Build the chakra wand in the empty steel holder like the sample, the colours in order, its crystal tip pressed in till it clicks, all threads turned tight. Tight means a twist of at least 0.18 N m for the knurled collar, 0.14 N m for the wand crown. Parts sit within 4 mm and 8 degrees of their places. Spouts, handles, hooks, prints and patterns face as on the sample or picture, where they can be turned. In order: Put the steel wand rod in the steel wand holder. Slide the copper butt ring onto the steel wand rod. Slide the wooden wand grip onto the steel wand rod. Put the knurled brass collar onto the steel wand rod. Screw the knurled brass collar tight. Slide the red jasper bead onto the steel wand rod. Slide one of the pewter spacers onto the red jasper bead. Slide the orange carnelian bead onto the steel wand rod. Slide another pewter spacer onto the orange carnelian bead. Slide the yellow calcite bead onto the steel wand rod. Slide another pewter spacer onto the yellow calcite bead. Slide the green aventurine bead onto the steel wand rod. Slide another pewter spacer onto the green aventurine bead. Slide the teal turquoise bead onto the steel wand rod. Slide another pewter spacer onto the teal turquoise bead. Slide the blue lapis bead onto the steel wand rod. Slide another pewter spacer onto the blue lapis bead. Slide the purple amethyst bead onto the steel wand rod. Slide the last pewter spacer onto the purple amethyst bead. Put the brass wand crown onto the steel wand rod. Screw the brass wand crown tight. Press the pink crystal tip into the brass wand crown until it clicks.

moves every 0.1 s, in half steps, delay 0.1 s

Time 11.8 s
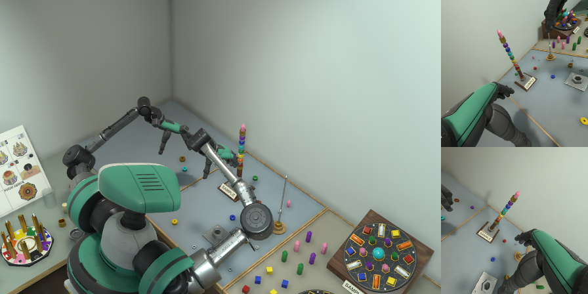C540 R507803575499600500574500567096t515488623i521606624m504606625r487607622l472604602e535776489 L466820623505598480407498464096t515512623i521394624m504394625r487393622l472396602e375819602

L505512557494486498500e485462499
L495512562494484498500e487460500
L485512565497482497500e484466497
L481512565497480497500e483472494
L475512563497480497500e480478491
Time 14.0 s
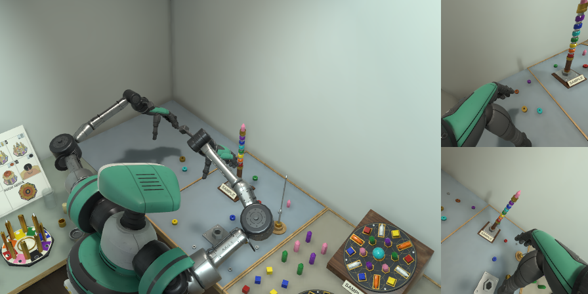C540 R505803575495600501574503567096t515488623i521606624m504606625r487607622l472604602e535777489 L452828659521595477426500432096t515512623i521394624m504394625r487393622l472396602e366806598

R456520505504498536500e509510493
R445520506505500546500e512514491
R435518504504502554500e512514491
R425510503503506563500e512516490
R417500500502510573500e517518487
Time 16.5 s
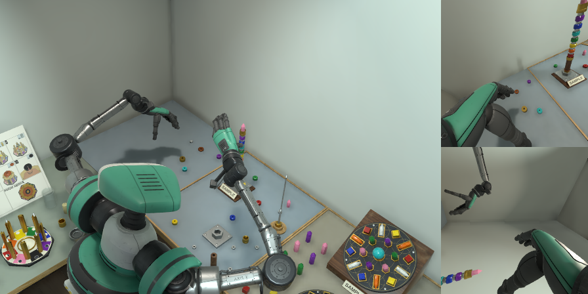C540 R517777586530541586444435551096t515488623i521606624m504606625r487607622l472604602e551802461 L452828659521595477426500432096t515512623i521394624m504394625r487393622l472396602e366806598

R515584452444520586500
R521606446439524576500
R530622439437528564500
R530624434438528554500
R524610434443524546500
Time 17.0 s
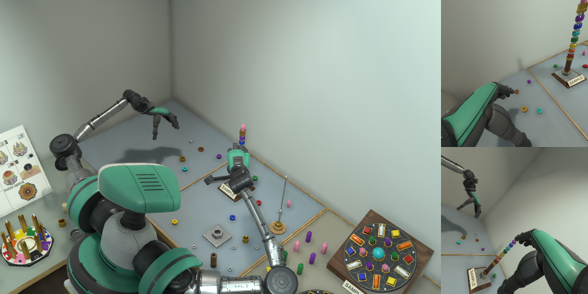C540 R522805571497588547504453588096t515488623i521606624m504606625r487607622l472604602e551806452 L452828659521595477426500432096t515512623i521394624m504394625r487393622l472396602e366806598

R514592437450520539500
R508572443457518531500
R504554453466514524500
R500536464475510517500
R500522477484506509500
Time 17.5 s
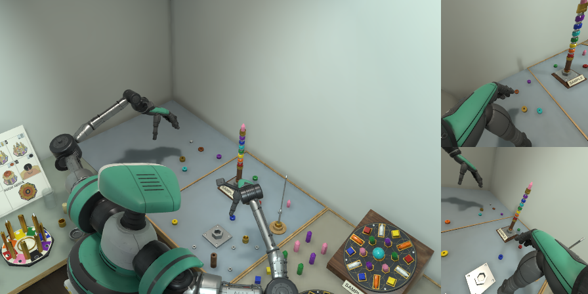C540 R524826555473595514528494596096t515488623i521606624m504606625r487607622l472604602e551809446 L452828659521595477426500432096t515512623i521394624m504394625r487393622l472396602e366806598

R500510489492502504500
hold
hold
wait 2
R500502500 L500502500
R500516500e503550516 L502516501e503520503
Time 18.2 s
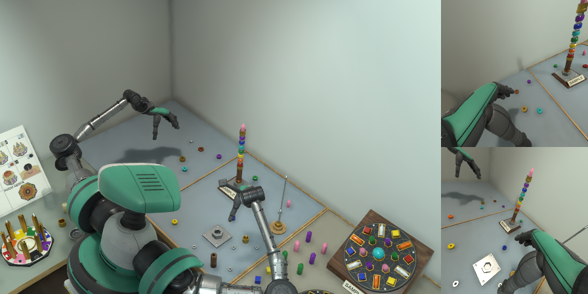C540 R524828553470595509530500596096t515488623i521606624m504606625r487607622l472604602e551809446 L452828659521595477426500432096t515512623i521394624m504394625r487393622l472396602e366806598

R501532503499500502500e506600532 L502534501497500501500e506546506
R503544503e507624541 L502546501e507562509
R503532503500500500500e503606539 L501532503e502556505
R497512497501500498500e496578535 L496510499501500498500e501538503
R493494495e494540523 L495492496e500516500
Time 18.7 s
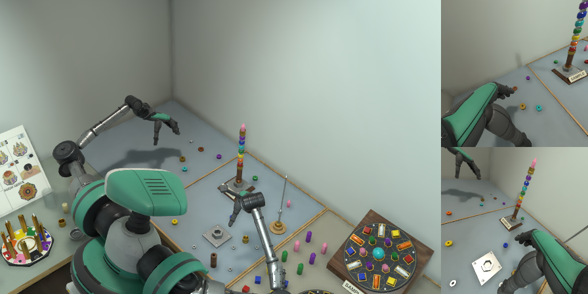C540 R524836553470595509530501595096t515488623i521606624m504606625r487607622l472604602e552834455 L452837660520595476426499432096t515512623i521394624m504394625r487393622l472396602e367818600

R495492496e497512509 L495490496503500499500e500502500
Re499502502
hold
hold
E491500
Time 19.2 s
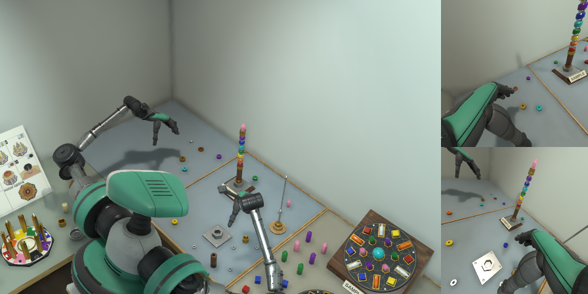C540 R524835553470595509530500595096t515488623i521606624m504606625r487607622l472604602e551836456 L452835659521595477426500432096t515512623i521394624m504394625r487393622l472396602e367818599

E470500
E438501
E404503
E375504
E356505
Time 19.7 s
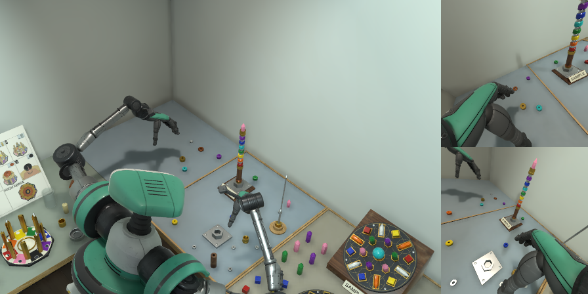C540 R524835553470595509530500595096t515488623i521606624m504606625r487607622l472604602e551836456 L452835659521595477426500432096t515512623i521394624m504394625r487393622l472396602e367818599

E349505
E355504
E372504
E401503
E437502
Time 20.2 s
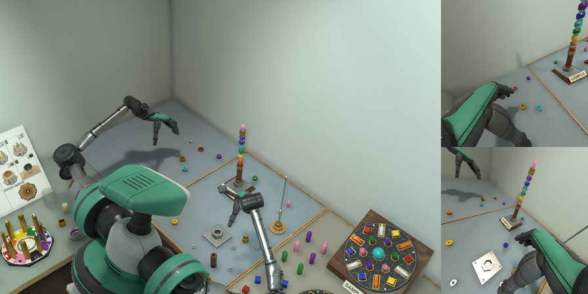C540 R524835553470595509530500595096t515488623i521606624m504606625r487607622l472604602e551836456 L452835659521595477426500432096t515512623i521394624m504394625r487393622l472396602e367818599

hold
hold
hold
hold
hold
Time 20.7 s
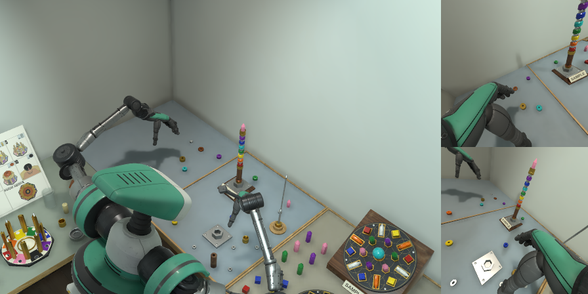C540 R524835553470595509530500595096t515488623i521606624m504606625r487607622l472604602e551836456 L452835659521595477426500432096t515512623i521394624m504394625r487393622l472396602e367818599

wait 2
Li499500500m500504500
Li498500500m500524497r500516501l500505502
Li496500500m501551480r500544493l502529507
Li495500500m502555456r502562465l506558491
Lm502535456r503549448l507559464
Lm501513473r502521456l505534455
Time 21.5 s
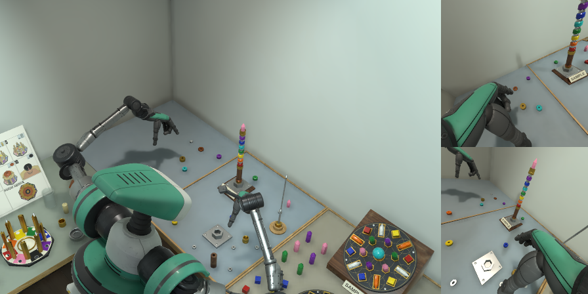C540 R524835553470595509530500595096t515488623i521606624m504606625r487607622l472604602e551836456 L452835659521595477426500432072t515512623i516395624m506454586r489457591l477453595e367818599

Lr501504480l501508469
Lm500501495l500499486
Lr500500498
Ri499500500m500496500 Lr500500496l501500496
Ri498500500m500476497r500484501l500495502 Lr500499497l500500498
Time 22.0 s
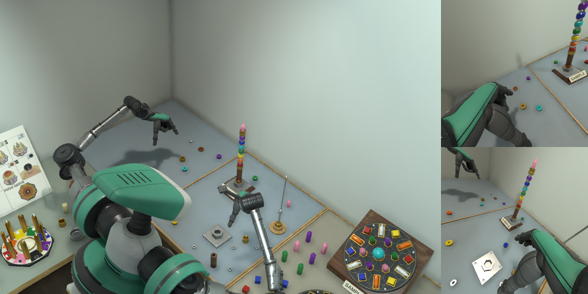C540 R524835553470595509530500595096t515488623i521606624m504606625r487607622l472604602e551836456 L452835659521595477426500432071t515512623i515396624m506456575r490460569l479461561e367818599

Ri496500500m501449480r500456492l502471507 Lr500500498
Ri495500500m502445456r502438465l506442492 Lr500500499
Rm502465456r503451448l507441464
Rm501487472r503477457l505466455
Rr501496479l501492465
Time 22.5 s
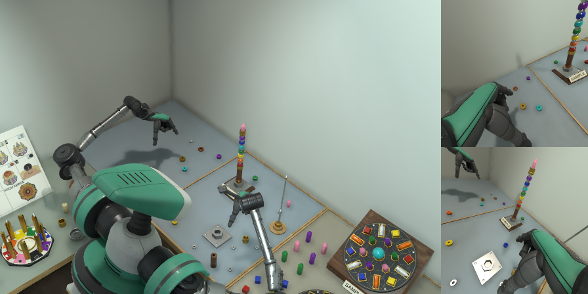C540 R524835553470595509530500595072t515488623i515604624m506545579r490540575l479538575e551836456 L452835659521595477426500432071t515512623i515396624m506456575r490460567l478461560e367818599

Rm500499495l500500488
Rt500501500i500498500r500501496l500500495 Lt500498501i500502501
R500496500t500507501i500493501 L500496500t500493501i500507501
R501492499t500512501i500488500 L500492500t500488501i500512501
R504486498t500514500i500492499 L504488501t500486501i500513497
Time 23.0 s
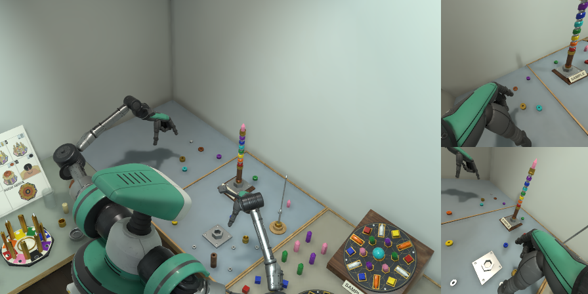C540 R524835553470595509530500595060t515494624i515595627m506544574r490540567l478539560e551835456 L452835659521595477426500432062t515507624i515404626m506456575r490460567l478461560e367819600

R510480495500498500500t500513495 L507484504i500511492
R525476491500496500500t500512488i500494490 L516486509i500511485
R545474485500496500500t500512484i500489483 L523490516t500499497i501510485
R566476480500494500500t501510487i501489484 L537502524t500496493i500503492
R577484477500492500500i501490491 L548514531t500490486i500503496
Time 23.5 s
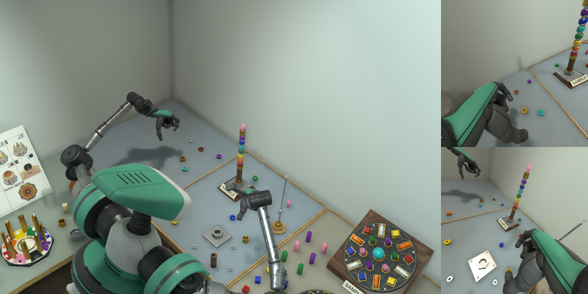C540 R533829550470595508527500596031t516515609i516579610m506544574r490540567l478539560e552833454 L457832663521595477426500432040t516495623i516422609m506456575r490460567l478461560e376823604

R583492479500490500500i500497497 L555524535501496501500t500489484
R584500483501490499500t500504499i500496499 L555528535501492501500t500492491i500501499
R584506486501490499500m500500499r500500499l501500499 L553532534503486503500t500500502i501504499m500500498r500500498l501500498
R583510491500490500500t500501500i500499500m500499500 L552536532504482501500t500500498i500501500m500500499r500500499l501500500
R583516499500490500500i500499500 L552540530506478503500t499501500i500502500
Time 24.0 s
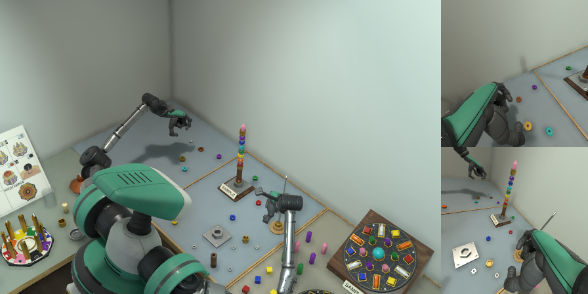C540 R552829546470595506519500598023t516520606i516573607m506544574r490540566l479539560e552833451 L469839671521596479431499427029t516485612i516425607m506456574r490460566l479461559e389828608

R581522508499488499500t500502499i500497499m500500498r500500498l500501498 L549544530504476504500t500502497i500499500m500500501r500500501l500500501
R578530516500488497500t500499500i500499500m500501500r499500500l500501500 L545548526504476504500t500501500
R573536525501488499500t500501500i500501500r500500501l500500501 L540552524504476504500t500498500i500502499m500500499r500500499l500500499
R565542536501490499500m500500501 L536556523503474506500t500497500m500500497r500500497l500500498
R556544545501490499500 L535558522503474506500l501500497
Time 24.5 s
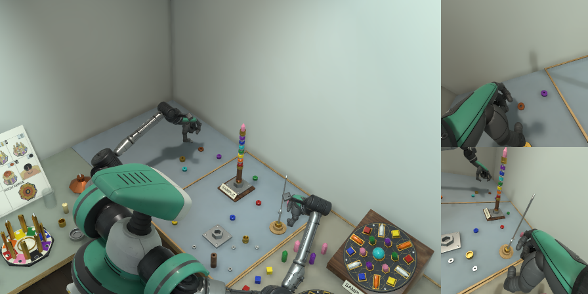C540 R574838550469595502507500600023t516521606i517573607m506544574r490540566l479539560e552832462 L482853680521597487450499413028t515484610i516426607m506456573r490460565l479461558e401832609

R543550554500490497500 L532562522503476506500t500502499i500498501m500500502r500500501l500500501
R529552560499490499500 L527562520504478504500t500503500m500500503
R512554563500492497500 L520560516504482504500t500499500i500501500m500500501r500499501l500500501
R497556561501492499500 L514554511503484503500t501498498i500499500m500500501r500500501l500500501
R484550551501494499500 L509544505501488501500
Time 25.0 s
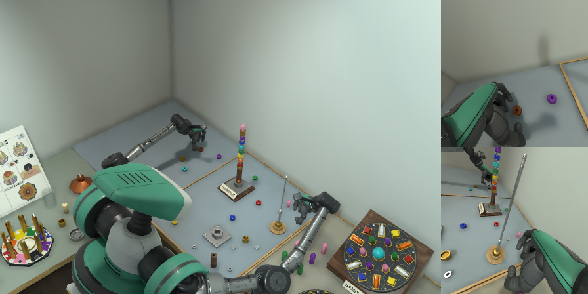C540 R581852565469595499498500600022t516521606i517573607m506544574r490540566l479539560e549830479 L489869685519598493467500406028t516484609i516426607m506456574r490460565l479461559e409836608

R478542537501496499500 L504534501501492501500
R478530520 L500524500
R482520508500498500500 L500512500
R487512502
R493508502 L500500500
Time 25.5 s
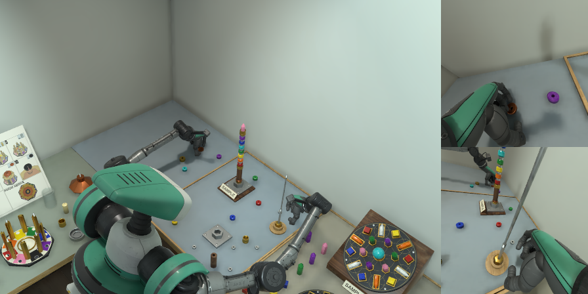C540 R576859571469595498495500600022t516521606i517573607m506544574r490540566l479539560e547834482 L489875685518598494470500405028t516483607i516424608m506456575r490460566l478461559e410838607

R497502500
hold
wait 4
L499498499
L499496499
Le499492501
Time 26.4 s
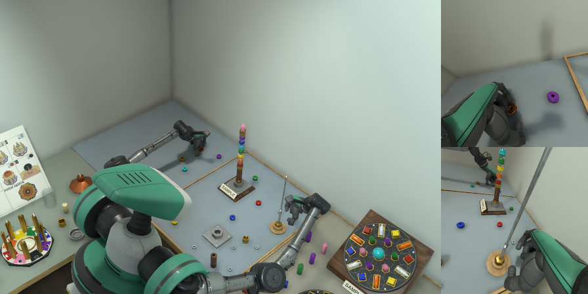C540 R576860571469595498495500600022t516521606i517573607m506544574r490540566l479539560e547834482 L489875685518598494470500405028t516483607i516424608m506456575r490460566l478461559e410838607

hold
hold
Rt500501500i500499500
R497500500t500502500i500498500r500500499l500500499
R492500500t500501500i500499500l500500499
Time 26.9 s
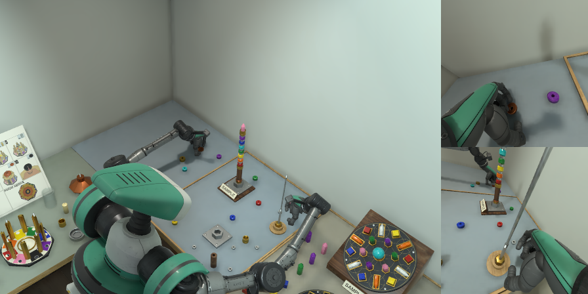C540 R576860571469595498495500600021t516522606i517572607m506544574r490540566l479539560e547834482 L489874685518598494470500405028t516483607i516424608m506456575r490460566l478461559e410837607

R487498499t500501500
R487498499t500502499i500498499m500500498r500500498l500500499
R489498500t500502500i500497500m500500501r500500501l500500501
R489498500i500498500m500499500r499500500l501500500
R487498502t501499501i500500501m500500501r500500501l500500501
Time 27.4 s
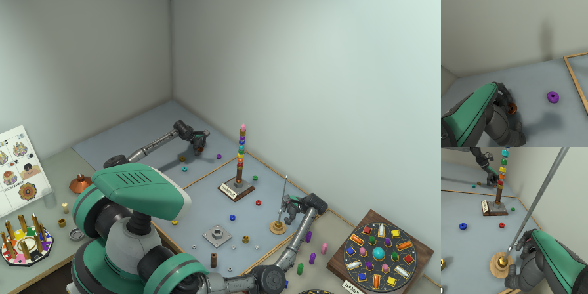C540 R573860571469595498495500600018t516524606i517570607m506543574r490540566l479539559e547836480 L489874685518598494470500405028t516483607i516424608m506456575r490460566l478461559e410837607

R489500500t500499500i500499500e504502490
R489500500t500502499i500497499m500500498r500500499l500500499
R489498500t500503500i500496500m500500501r500500501l501500500
R486498500i500499500m500500501
R487498499t500502500i500499500m501500500r500500499
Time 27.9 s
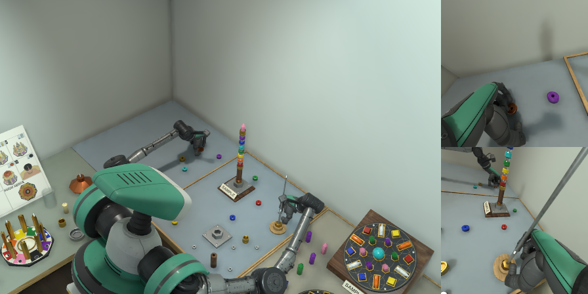C540 R570860571469595499495500600014t517526606i517567607m506543574r490540566l479539559e547836478 L489874685518598494470500405028t516483607i516424608m506456575r490460566l478461559e410838608

Rt500499500i500499500m500501500r499500500
R497498500i500499500
Rt500502499i500497499m500500499r500500499l500500499
Rt501503500i500499500m500500501r501500500l500500501
Rt500502500i500498500m500499500l500500499
Rt500502501i500498501m500500501r500500501l500500501
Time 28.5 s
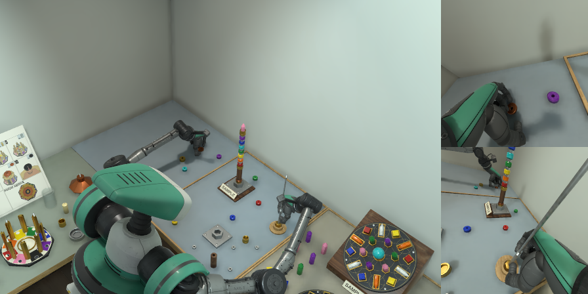C540 R569860571469595499495500600012t517527606i518565607m506544573r490540565l479539559e547837478 L489874685518598494470500405028t516483607i516424608m506456575r490460566l478461559e410838608

R500500500t500504501i500496501
Rt500504500i500496500
Rt501504500i501495500
Ri501495500
Rt500502500i500495500
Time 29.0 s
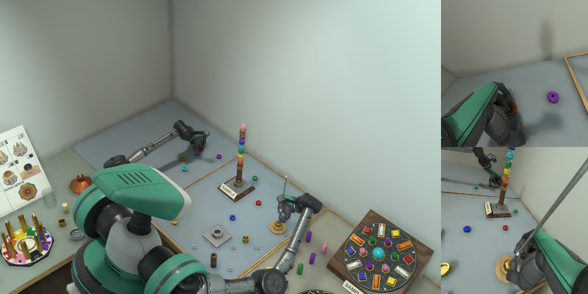C540 R569860571469595499495500600004t518533607i518559608m506544574r490540566l479539560e547837478 L489874685518598494470500405028t516483607i516424608m506456575r490460566l478461559e410838608

Rt500502500i501495500
Rt500503500i501495500
Rt500503500i501495500
Rt500500499i500499499
Rt500502498i500498498m500500498r500501498l500500498
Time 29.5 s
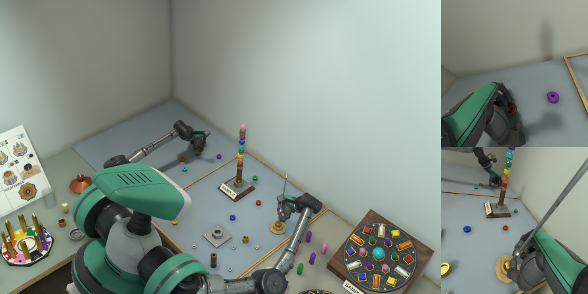C540 R569860571469595499495500600000t518535607i519554609m506544574r490540566l479539560e547837478 L489874685518598494470500405028t516483607i516424608m506456575r490460566l478461559e410838608

Rt500504497i500496497m500500497r500500497l501500497
Rm500500497
Rt501505498i501495498m500500497r500500497l501501497
Rm500500497r500500497
Rm500500497r500500497l501500498
Rm500500497r500500497l500500498
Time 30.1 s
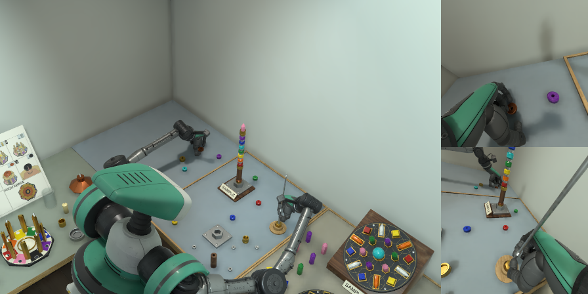C540 R569860571469595499495500600000t518535606i519554608m507544569r490540561l479540555e547837478 L489874685518598494470500405028t516483607i516424608m506456575r490460566l478461559e410838608

hold
Rm500500497r500501497l500500498
hold
Rm500500497l500501498
Rr499501498
R499496499
R499490499m500501498r499501499l500501499
R496478499
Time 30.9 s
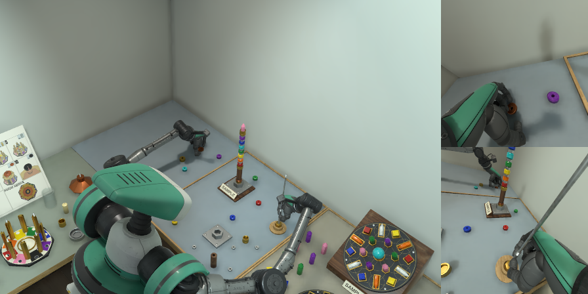C540 R569859571469595498495500600000t518535606i519554608m507544563r490542556l478541551e547837478 L489874685518598494470500405028t516483607i516424608m506456575r490460566l478461559e410838608

R491466497
R474452492i501495497r500502499
R453442486
R433442481
R417450477
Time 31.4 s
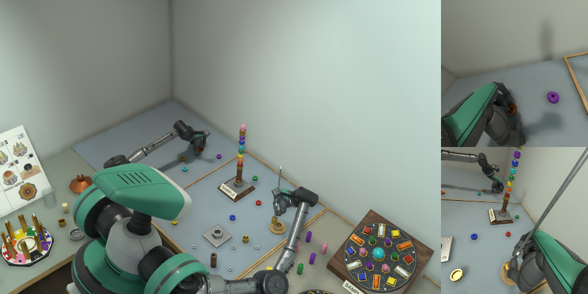C540 R560847569469595499495500600000t518535606i519554608m507545562r490543556l478541551e549836474 L489874685518598494470500405028t516483607i516424608m506456575r490460566l478461559e410838608

R410460476
R405468476e505506469
R403474474
R402478473
R402486476
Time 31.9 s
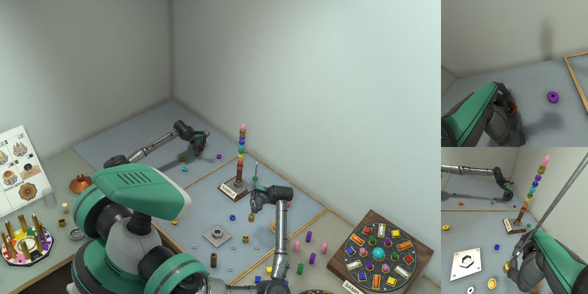C540 R535839562470595499496500600000t518535606i519554608m507545562r490543556l478541551e550838467 L489874685518598494470500405028t516483607i516424608m506456575r490460566l478461559e410838608

R405498479
R409518480
R412536480
R427546486
R448544497
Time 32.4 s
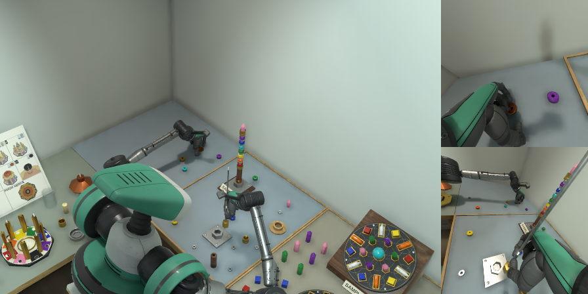C540 R512846558470595499496500600000t518535606i519554608m507545562r490543556l478541551e548843464 L489874685518598494470500405028t516483607i516424608m506456575r490460566l478461559e410838608

R469536504
R483526506
R495516506
R499508504
hold
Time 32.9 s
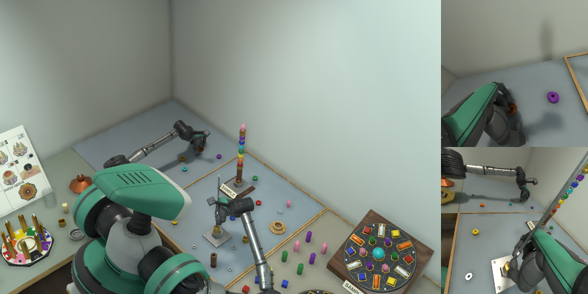C540 R508852559469595499495500600000t518535606i519554608m507545562r490543556l478541551e547847464 L489874685518598494470500405028t516483607i516424608m506456575r490460566l478461559e410838608

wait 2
R500498500 L499500501
R503500503503502500500 L499502504499498501500
R507502504504504501500 L499502507
R506506503 L497502509
R503508500 L497504509
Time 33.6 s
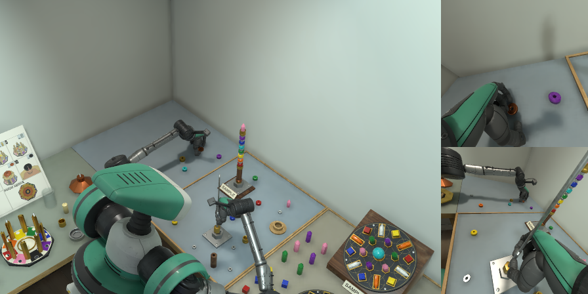C540 R509853560469595501497498600000t518535606i519554608m507545562r490543556l478541551e547848463 L489875686518598494471499404028t516483607i516424608m506456575r490460566l478461559e411837608

R499508499 L497504509
R499508499 L499506507
R500510500 L497506506
R500510500 L499508504
L497508506
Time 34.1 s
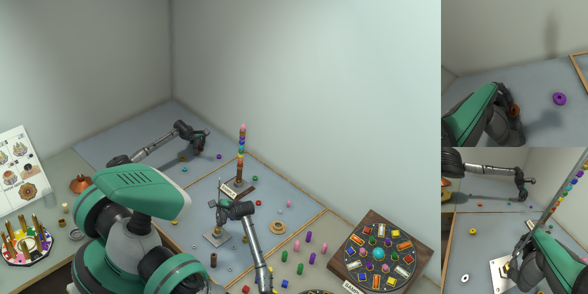C540 R509856560469595501497498600000t518535606i519554608m507545562r490543556l478541551e546849462 L488877688518598494471499404028t516483607i516424608m506456575r490460566l478461559e413837607

R500498500 L500498500
hold
hold
hold
hold
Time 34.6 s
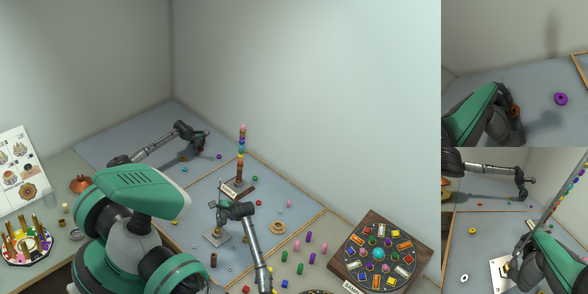C540 R509856560469595501497498600000t518535606i519554608m507545562r490543556l478541551e546849462 L489877688518598494471499404028t517483607i516424608m506456575r490460566l478461559e413837607

L499500499
Lt500499500i500501500
R499500499 L499498499t500494499i500505500
R499502499
R500504500 Li500505500
R500508500 L500498500t500498500i501505500
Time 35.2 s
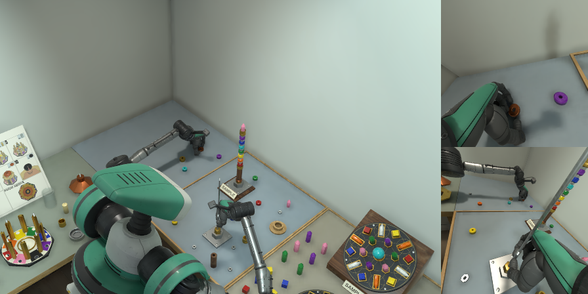C540 R509856560469595501497498600000t518535606i519554608m507545562r490543556l478541551e546849462 L488877688518598494471499404021t517478606i517428608m506456575r490460566l478461560e412838607

R500508500 Li500505500
R499506499 L500500500t500502500i501505500
R499504499 Lt500504500i501505500
Rt501503499 Li501505500
R500500500t500502500i500498499 Li500505500
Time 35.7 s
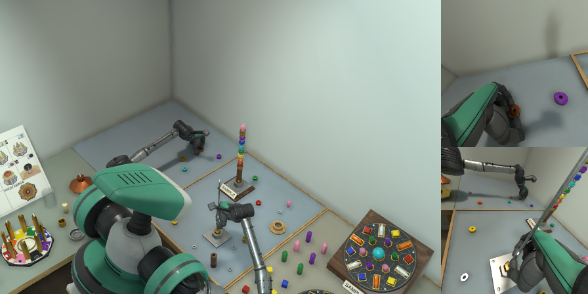C540 R509858560469595501497498600000t518535606i519554608m507545562r490543556l478541551e546850461 L488877688518598494471499404018t517479606i518435608m506456575r490460566l478461560e413838607

Rt500499500i500501500 Li500505500
Li500505500
Rt500498500i500502500 L500500500t500501500i501505500
Rt500498500i500502500 Li501505500
Rt500496501i500504500 Lt500499500i500501499
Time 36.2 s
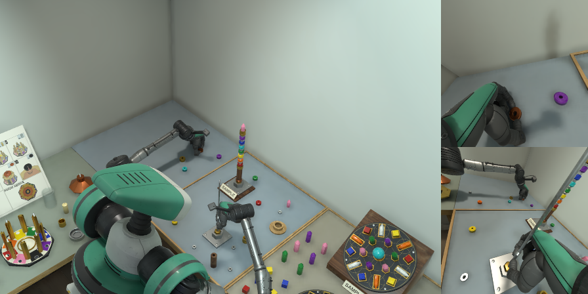C540 R509858560469595501497498600002t518533607i519555608m507545562r490543556l478541551e546850461 L488877688518598494471499404017t517481606i518441608m506456575r490460566l478461560e413838607

Rt500492501i499511500m500499505r500498504l500500503 Lt500496499i500502498m500500498r500499498l500500499
Rt499492499i498511499m500498507l500499503 Lt500494499i500503497m500500497r500500497l501500497
Rm500498508r500498507l501498506
Rt500499499m500500506r500499504l500499504 Li501505498m500500497r500500497l501499497
Rt500502500m500501505r500500504l500500503 Lm500500497r500500497l501499497
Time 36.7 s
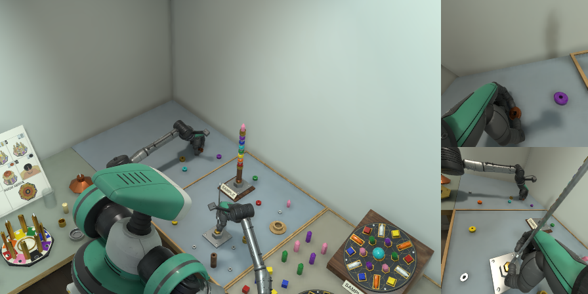C540 R509858560469595501497498600016t517524606i517567607m507543570r490541561l478540556e546850461 L488877688518598494471499404014t517478606i518441608m506456572r490460563l479461557e413838607

Rt500502500r500500502l500500502 Lm500500497r500500497
Rr500500502 Lm500500497r500500497l500500498
Rr500500502
Rl501500501 Lm500500497r500499497l500500498
Rt500499500i500502500r500499501
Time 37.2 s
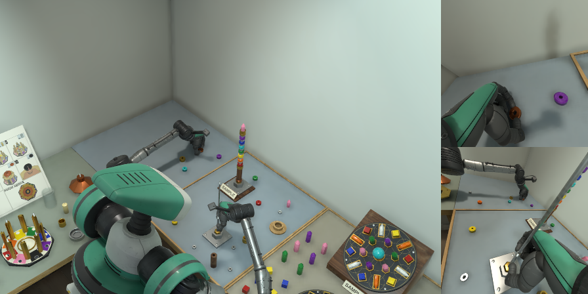C540 R509858560469595501497498600015t517526606i517568607m507544574r490541565l478540558e546850461 L488877688518598494471499404014t517478607i518441608m506456568r491460559l479460554e413838607

R506498500t499493501i499507500r500499501 L499498499m500500497l500499498
R514498500l500499501 L499496499m500500497r499499498
R527496495500498500500t499495500 L500484494500504500500
R536494488i500501500 L501470487500506500500
R542488471500496500500 L502452469501512499500m500499499r500498499l500499499
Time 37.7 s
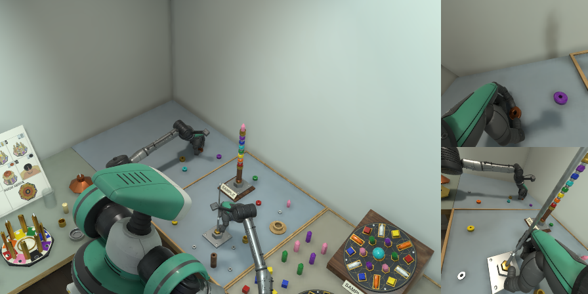C540 R512858560469595501497498600024t516520607i516574608m507544574r490540566l478539560e546849460 L488876688518598494470499405014t517477607i518441608m506456563r490459556l478459551e412837607

R541480451500494500500 L504436446500520497500
R526470429500490500500 L502428428499528499500
R509464412497488500500 L503426418497532500500
R487468406497488500500 L505428414500534500500
R469474407497488500500 L506432412499538499500
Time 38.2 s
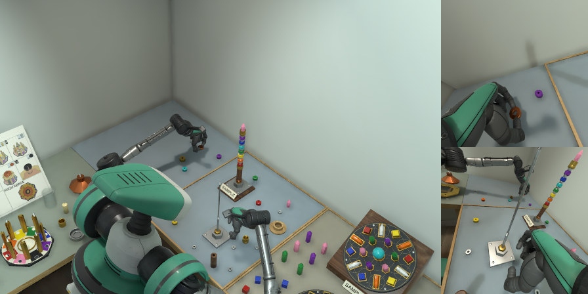C540 R520851543469595498489498599025t516519606i516574608m507544574r490540566l478539560e547844443 L489859672517598490450500413014t517477607i518442608m506455563r490457556l478458550e401835608

R450490417497488500500 L505438414497540500500
R437504427497488500500 L506440418497540500500
R442518445497490500500 L506442421499540499500e489482503
R458528463 L506444423499540499500
R475534479499496501500 L505446425497540500500
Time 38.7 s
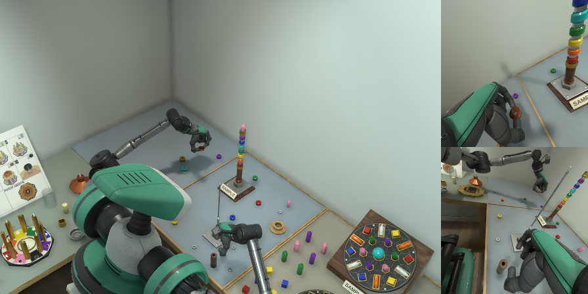C540 R508851525470595495481499598025t516519606i516574608m507544574r490540566l478539560e544840429 L491845652513598486426500433014t517477607i518442608m506455563r490457556l478458550e397832608

R487534490499496501500 L506448426497540500500
R494526497 L506448426499540499500
R499518499 L506448429499540499500
L506448429497540500500
L508450428497540500500
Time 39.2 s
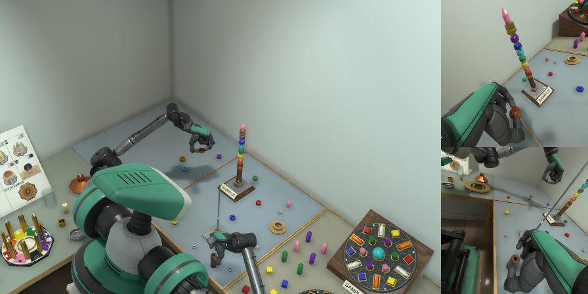C540 R504858522470595493478500598025t516519606i516574608m507544574r490540566l478539560e542841424 L492831633508598481407500463014t517477607i518442608m506455563r490457556l478458550e399829609

L508450428497540500500
R500500500 L506452429497538500500
L508450428499538499500
L508450425499540499500
L511452422497540500500
